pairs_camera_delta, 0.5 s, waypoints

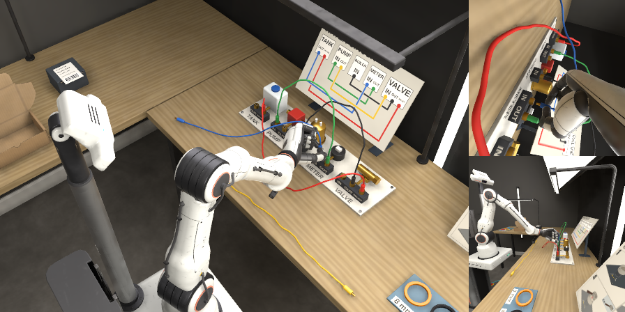R 291 -29 1726, 88 1 47, -32 -72 62, 0, tips 24 54 154, 26 80 157, 9 65 87, -15 62 78, -32 61 71. Base. Camera 1373, -3 -66 -75

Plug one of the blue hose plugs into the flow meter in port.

position x=-1 y=+5 z=+7 rotation rx=-0.8 ry=-1.2 rz=+1.1 grip=+1 thumb thumb_x=+1 thumb_y=+12 thumb_z=-6 index index_x=+2 index_y=-12 index_z=-6 middle middle_x=+0 middle_y=+0 middle_z=+1 ring ring_x=+0 ring_y=+0 ring_z=+1 little little_x=+1 little_y=+0 little_z=+1
